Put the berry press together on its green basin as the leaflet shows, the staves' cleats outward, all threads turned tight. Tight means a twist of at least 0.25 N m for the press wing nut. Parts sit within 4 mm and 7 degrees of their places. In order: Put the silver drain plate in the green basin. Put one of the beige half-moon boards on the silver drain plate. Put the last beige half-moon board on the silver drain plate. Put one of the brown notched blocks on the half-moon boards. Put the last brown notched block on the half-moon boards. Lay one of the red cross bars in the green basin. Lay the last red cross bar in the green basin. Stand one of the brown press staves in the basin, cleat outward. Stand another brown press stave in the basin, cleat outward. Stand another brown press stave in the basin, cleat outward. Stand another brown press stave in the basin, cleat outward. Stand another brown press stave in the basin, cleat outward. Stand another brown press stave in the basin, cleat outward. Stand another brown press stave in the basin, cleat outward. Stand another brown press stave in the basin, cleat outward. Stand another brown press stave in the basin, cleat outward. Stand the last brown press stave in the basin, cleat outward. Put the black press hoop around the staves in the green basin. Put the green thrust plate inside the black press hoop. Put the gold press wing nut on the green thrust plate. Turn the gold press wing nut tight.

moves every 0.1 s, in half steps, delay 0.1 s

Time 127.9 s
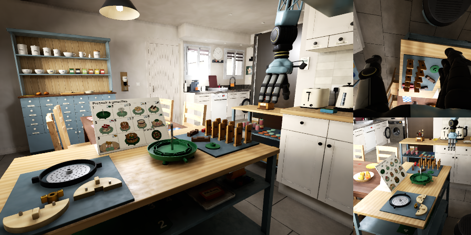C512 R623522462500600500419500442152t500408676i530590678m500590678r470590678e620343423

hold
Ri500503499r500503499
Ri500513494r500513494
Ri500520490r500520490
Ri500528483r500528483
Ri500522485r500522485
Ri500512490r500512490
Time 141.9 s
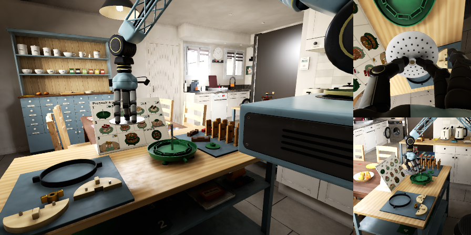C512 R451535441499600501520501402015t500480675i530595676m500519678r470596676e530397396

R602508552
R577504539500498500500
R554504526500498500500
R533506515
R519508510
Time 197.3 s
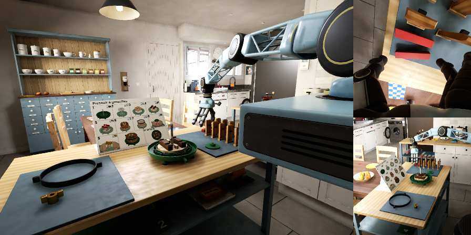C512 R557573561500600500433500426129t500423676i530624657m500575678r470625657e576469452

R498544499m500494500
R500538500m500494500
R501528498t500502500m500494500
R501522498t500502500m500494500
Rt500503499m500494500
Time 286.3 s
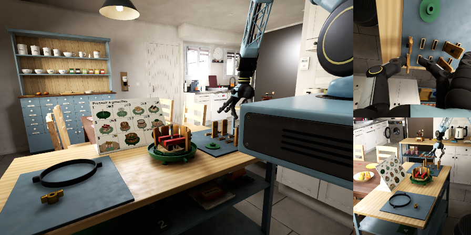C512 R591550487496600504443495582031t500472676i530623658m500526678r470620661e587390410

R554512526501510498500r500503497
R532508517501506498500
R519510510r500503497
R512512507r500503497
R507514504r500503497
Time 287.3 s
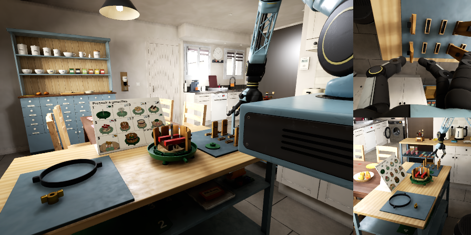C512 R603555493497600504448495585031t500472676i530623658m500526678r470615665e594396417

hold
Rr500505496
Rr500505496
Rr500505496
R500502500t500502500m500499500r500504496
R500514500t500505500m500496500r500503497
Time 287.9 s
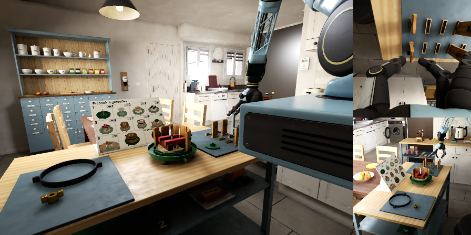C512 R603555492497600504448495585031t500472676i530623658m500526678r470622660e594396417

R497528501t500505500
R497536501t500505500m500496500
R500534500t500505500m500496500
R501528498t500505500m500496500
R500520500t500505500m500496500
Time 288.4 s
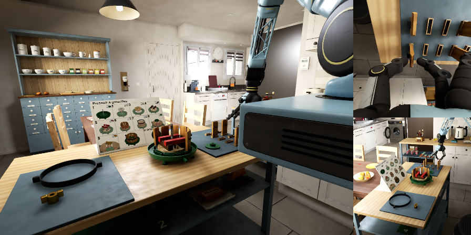C512 R603562493497600504448495585020t500478676i530623658m500521678r470624657e594400421

R499510502t500505500m500496500
Rt500505500m500496500
Rt500505500m500496500
Rt500505500m500495500
Rt500505498i500501499m500493497
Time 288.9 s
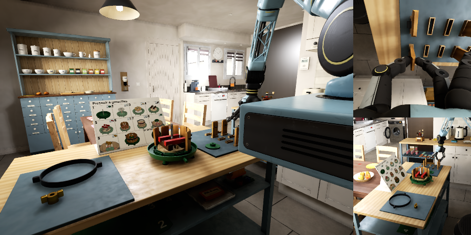C512 R603565493497600504448495585008t500485676i530623658m500516678r470624657e594402422

Rt500516492i500498502m500475488r500494505
Rt500526485i500494505m500460476r500493506
Rt500529483i500491507m500457472r500493506
R500490500i500491507m500456472r500492506
R500478500i500494505r500492506
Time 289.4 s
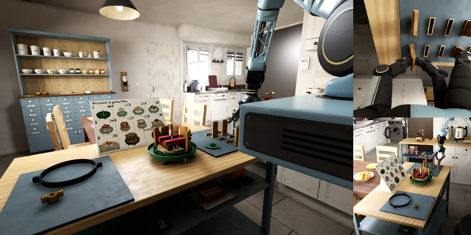C512 R603565493497600504448495585003t500488675i530614666m500514677r470618663e594402422

R500472500i500497502r500492506
R500468500r500492505
R500464500i500498501r500492505
R500452500i500497502r500492504
R498428499i500497502r500492504
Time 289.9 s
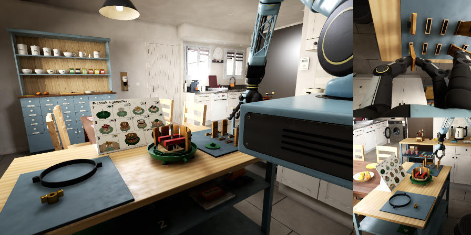C512 R603557493497600504448495585003t500488675i530608670m500514677r470606671e594398418

R498402499i500496502r500493503e485450447
R493378496500502500500i500499501r500493503
R481368490i500499500
R451382474i500499501
R421406456499502502500i500502499
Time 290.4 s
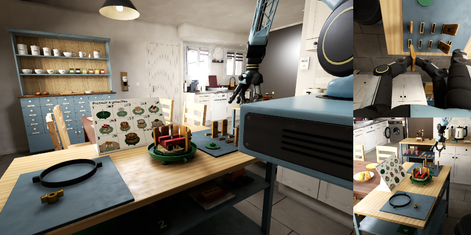C512 R600529491498600505449494586003t500488675i530604673m500514677r470596676e591385404

R392444443
R380474436498502499500
R375496433498502499500
R375500433
R375500432
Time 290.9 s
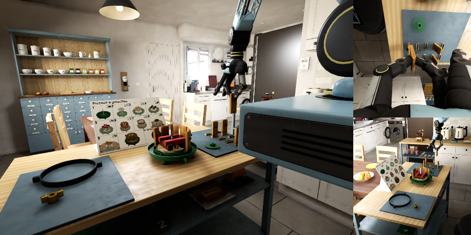C512 R572519476498600505450494587003t500488675i530606672m500514677r470595676e580374387

R375500432499502502500
R374500431
R375500432500502500500
R375498434
R375500432
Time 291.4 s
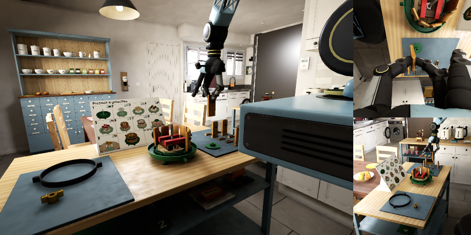C512 R540519459498600506452494587003t500488675i530606672m500514677r470595676e569370376

R375502432499502502500
R379510434
R390538442499502502500
R408572451
R443602470
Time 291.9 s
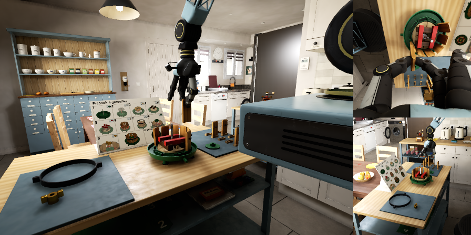C512 R510524443498600506453494588003t500488675i530606672m500514677r470595676e558371371

R475616487501502503500
R497602496
R504578502
R504548502
R502530501
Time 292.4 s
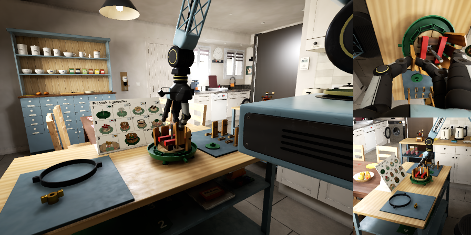C512 R504548440497600506454494589003t500488675i530606672m500514677r470595676e544381384

R502520501
R503518499
R502518501
R500518500
hold
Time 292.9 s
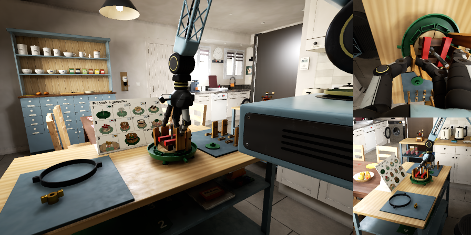C512 R504554440497600506454493588003t500488675i530606672m500514677r470595676e541385387

hold
hold
hold
hold
R501500498
R502502496
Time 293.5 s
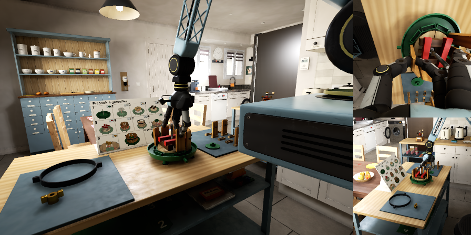C512 R504554440496600506454493588003t500488675i530606672m500514677r470595676e541385388

R501504498
R500506500
R500508500
R500508500
R500508500
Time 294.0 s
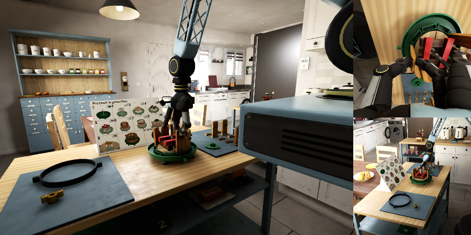C512 R504556440496600506454493588003t500488675i530606672m500514677r470595676e540386389

R500508500
R500510500
R500514500
R502514501
R502514501
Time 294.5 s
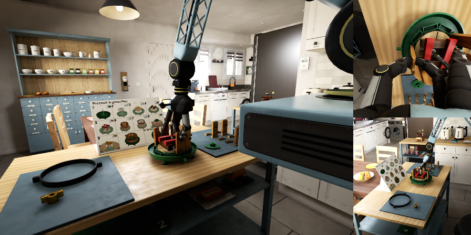C512 R504559440496600506454493588003t500488675i530606672m500514677r470595676e539388390

hold
hold
hold
Rt500521489i500501499m500465481
Rt500507497i500501500m500487495
R500498500t500499500m500500501
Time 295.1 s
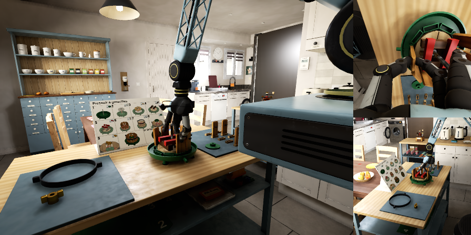C512 R505560440496600506454493588003t500488675i530605672m500514677r470595676e538389391

Ri500501499m500501500
hold
Rt500500499m500500499
Rt500498499m500502499
R500498500t500491500i500506496m500506500r500510495
R500484500t500485500i500513491m500512500r500516491
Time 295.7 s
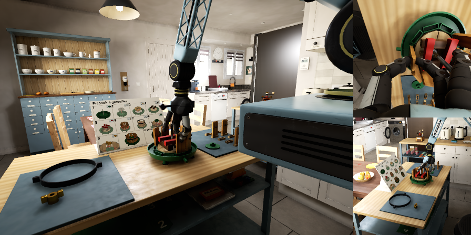C512 R505560440496600506454493588010t500485675i530606671m500517677r470595676e538388391

R504466502t500488501i500514490m500509501r500517490
R519450508t500493501i500511491m500504501r500516490
R536444517i500507494r500512492
R567450536498498499500i500505496m500499500r500510493
R595462551498496499500r500507494
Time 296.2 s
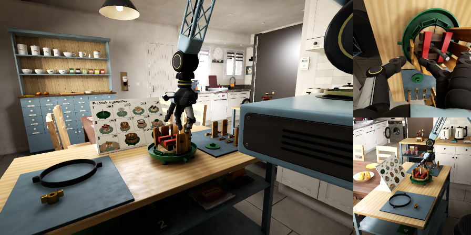C512 R509550442496600506454493588031t500472676i530619662m500526678r470619662e544383387

R616480564498496499500i500504496
R625494567500496500500
R627500567r500504496
R625500566499496497500r500503497
R627502567499496497500
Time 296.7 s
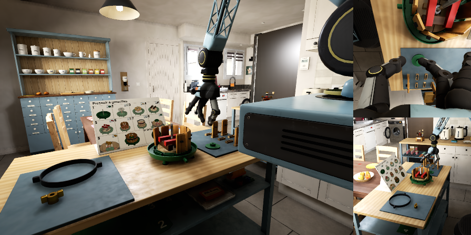C512 R540546458496600505451494587031t500472676i530624657m500526678r470621661e563380393

R625506567
R625514566500498500500r500503497
R623518563500496500500
R608522557r500503497
R588520547501498498500r500503497
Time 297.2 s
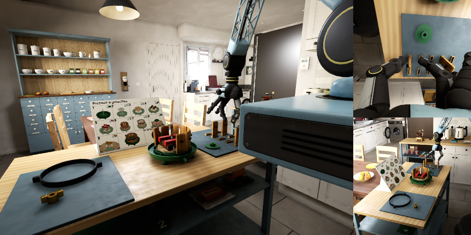C512 R572549475497600504448495585031t500472676i530624657m500526678r470619662e581385404

R560516532r500506494
R537512520
R521510511
R514512507
R507514504
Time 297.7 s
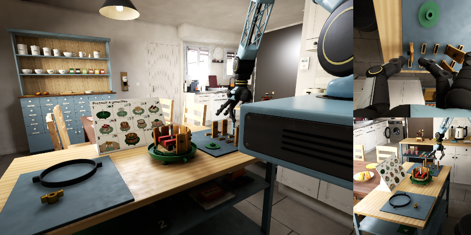C512 R584553481497600504447495585031t500472676i530624657m500526678r470619662e590390410

R504516502
hold
R500504500
hold
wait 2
R500514500t500504500m500496500
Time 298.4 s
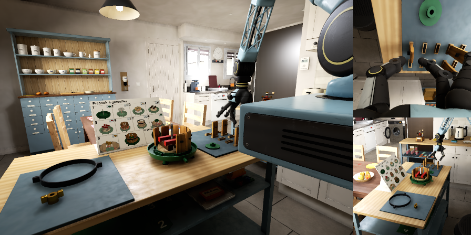C512 R585555482497600504447495585031t500472676i530624657m500526678r470619662e590391412

R500530500t500505500m500495500
R500540500t500505500m500495500
R499536502t500505500m500495500
R500528500t500505500m500495500
R500518500500502500500t500505500m500495500
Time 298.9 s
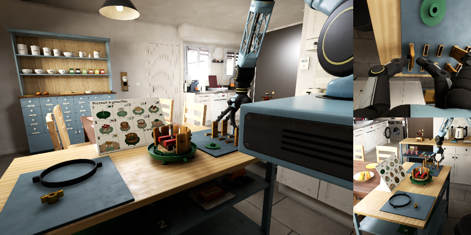C512 R585563482497600504447495585019t500478676i530624657m500520678r470619662e590395416

R500510500t500505500m500495500
Rt500505500m500495500
Rt500505500m500495500
Rt500505500m500494500
Rt500506498i500499501m500490496r500505495
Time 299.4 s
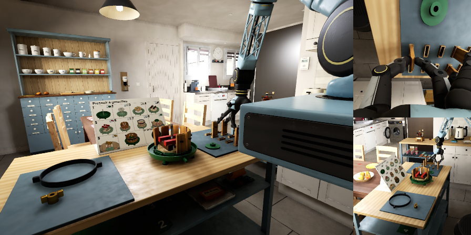C512 R585565482497600504448495585007t500484676i530624657m500514679r470619662e590397418

Rt500517492i500494505m500473486r500502498
Rt500527485i500493506m500459473r500498501
R500498500t500529483i500492506m500456470r500495504
R501490498t500530483i500492506m500455470r500495504
R501480498i500492506r500497502
R500472500i500492505r500497502
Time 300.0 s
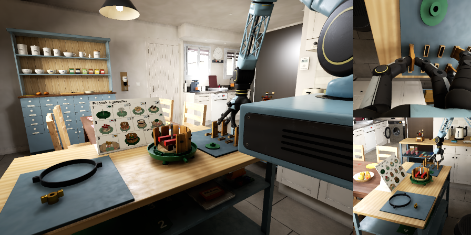C512 R585564482497600504448495585003t500486675i530616664m500512678r470612668e590397417

R500468500i500492505
R500462500i500492505r500497502
R500452500500504500500i500492505r500497502
R500428500500510500500i500492505
R496402498500514500500i500492504
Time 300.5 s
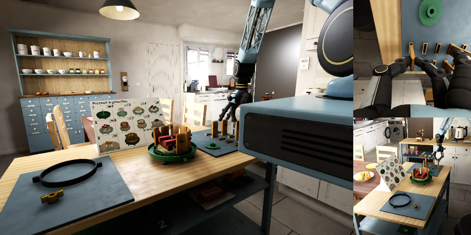C512 R585555482498600504449495586003t500486675i530604672m500512678r470607671e590391412

R488380493500516500500
R471374487500518500500
R438394472500518500500i500498501
R406426455499518502500
R381462443497518501500
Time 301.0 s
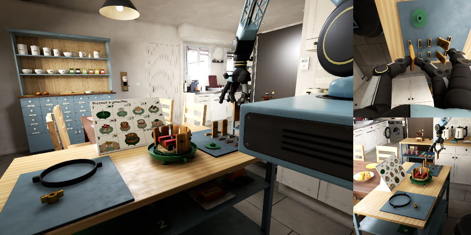C512 R579527479498600506462494592003t500486675i530596676m500512678r470606671e585377392

R373486442498518499500
R371498441500518500500
R372500439500518500500
R372500439500518500500
R372500439500518500500
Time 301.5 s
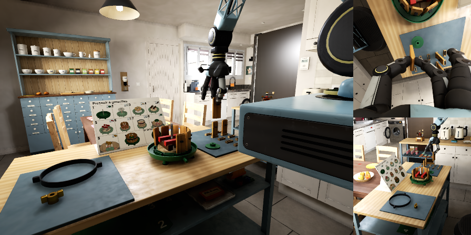C512 R547522464499600506477494597003t500486675i530595676m500512678r470606671e571372381

R372500439499520502500
R372500439499520502500
R371500441502518501500
R371504441502518501500
R379524443499518502500
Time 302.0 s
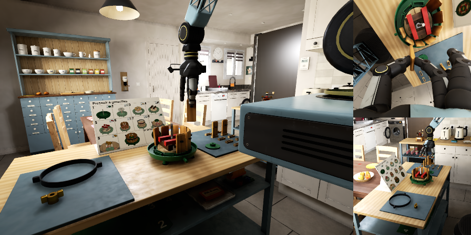C512 R514523449500600507494493600003t500486675i530595676m500512678r470606671e557372373

R394550448499518502500
R429586467500518500500
R464606483502516501500
R491600495501512503500
R502578501501510503500
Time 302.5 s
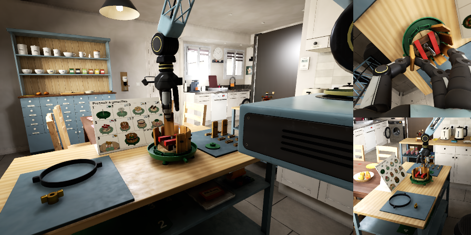C512 R491538438501600507510493599003t500486675i530595676m500512678r470606671e538380376

R504548502
R503530499
R502520501
R503518499
R500518500
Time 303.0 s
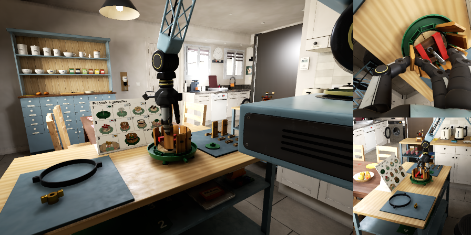C512 R491551438501600507514493599003t500486675i530595676m500512678r470606671e531387381

R500516500
R500510500500502500500
hold
hold
hold
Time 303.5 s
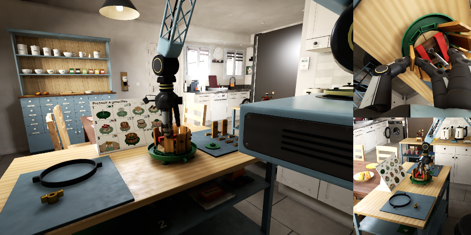C512 R491554438501600507515493599003t500486675i530595676m500512678r470606671e530388383

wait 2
R498500499
hold
R499502497
R499504497
R499508497
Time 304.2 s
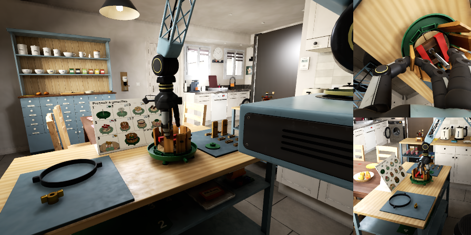C512 R491555438501600507515493599003t500486675i530595676m500512678r470606671e529388383

R500508500
hold
R500504500
R500504500
R499506502
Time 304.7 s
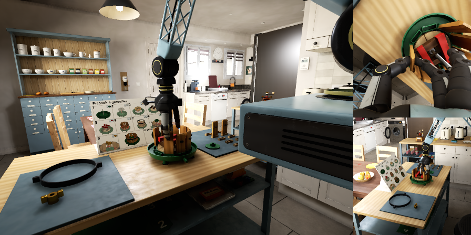C512 R491556437501600507515493599003t500486675i530595676m500512678r470606671e528389383

R500508500
R500512500
R500514500
R500514500
R500514500
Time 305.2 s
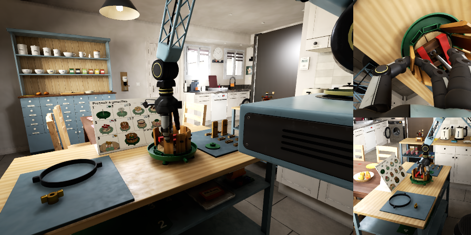C512 R491559438501600507515493599003t500486675i530595676m500512678r470606671e527391385

hold
R500504500
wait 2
Rt500515493m500475488
R500502500t500500499m500499500
Rt500499500m500500501
Rm500501500
Rt500499500
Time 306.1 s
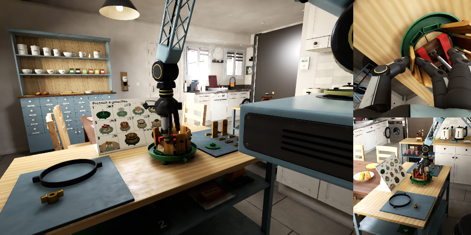C512 R491560438501600507515493599007t500484675i530595676m500514679r470606671e527392385

Rm500500499
Rt500495500i500502499m500504499r500501499
R500496500t500490500i500515492m500509499r500509493
R500484500t500487500i500517491m500511499r500514490
R502466501t500491500i500516490m500508500
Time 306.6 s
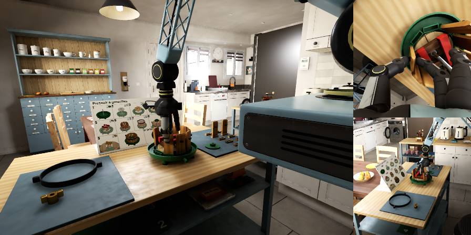C512 R491560438501600507515493599019t500478675i530603673m500520678r470610668e526392385

R503446499500496500500t500496500i500514490r500510492
R508436506500492500500i500512490r500505495
R535446537500486500500i500510492r500505496e557472508
R566466571498482499500i500506495r500505496
R587486596498480499500r500503497
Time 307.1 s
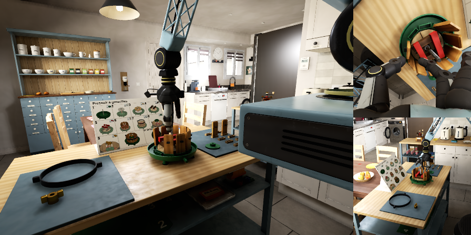C512 R495547442500600508508492599031t500472675i530622659m500526678r470620661e535385382

R591496601497480501500r500503497
R593500599500478500500
R597500603500478500500
R599500604500480500500
R597500603500480500500
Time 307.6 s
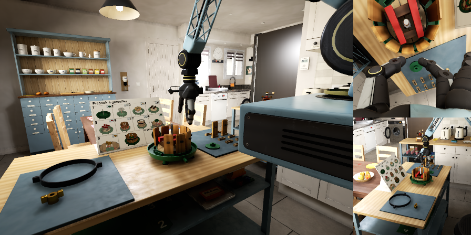C512 R519546468499600506489494599031t500472675i530624657m500526678r470624657e552387397

R597500603500478500500
R597500603500478500500
R599502604500480500500
R595504602500480500500
R595508602500478500500
